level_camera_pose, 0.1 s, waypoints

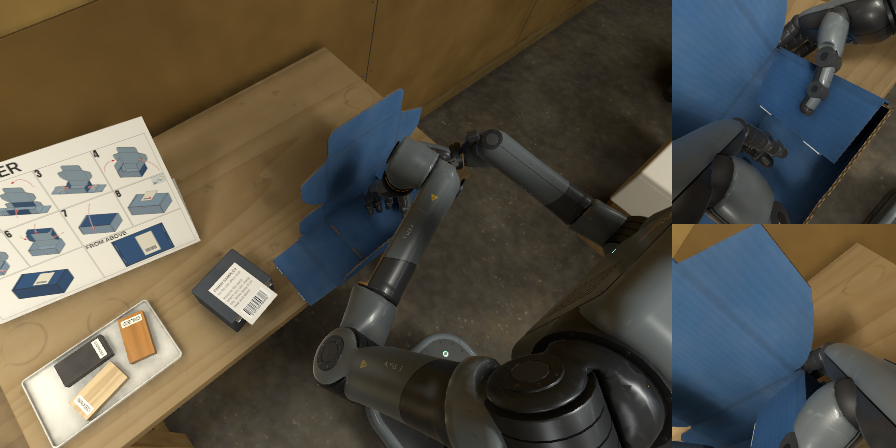R 185 830 585, -77 25 -59, -54 23 81, 96, tips 18 -9 122, 29 106 123, 6 107 125, -18 103 122. L 175 811 452, 21 89 -41, 38 -46 -80, 95, tips 17 8 123, 29 -102 125, 6 -105 125, -18 -102 121. Base. Camera 1694, 5 88 47, 100 -5 0
R546707396423525441446523581096t500500500i500500500m500500500r500500500 L544703363521589459538454420095t500500500i500500500m500500500r500500500 B500500500

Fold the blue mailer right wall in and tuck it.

R547708396423525441446524581096t498501500r500503499 L543699362516592463532460414096t500504499i500497499m500497500r499496500
